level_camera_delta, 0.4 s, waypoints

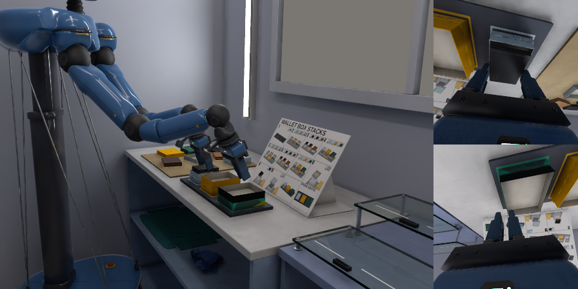R 92 381 1285, 39 90 18, -45 1 89, 16. L -42 432 1605, 27 95 14, -45 0 89, 68. Base. Camera 513, 0 21 98, 100 -1 0

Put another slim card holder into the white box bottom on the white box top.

R500500500 L500508501500500500510 B500500500
